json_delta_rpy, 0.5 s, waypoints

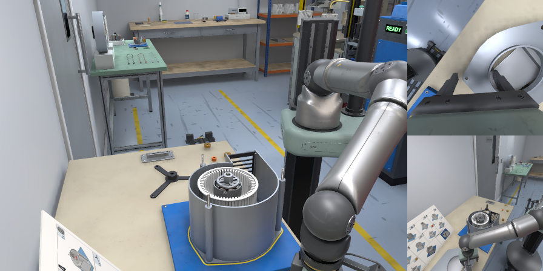R 693 -105 24, 0 0 -100, 93 -36 0, 81. Base. Camera 1136 -239 586, -90 -13 -42, -13 99 -2

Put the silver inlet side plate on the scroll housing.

{"arm": {"position": {"x": -0.6, "y": -0.6, "z": -2.1}, "rotation": {"roll": -0.2, "pitch": -0.2, "yaw": 0.6}, "grip": 0.49}}
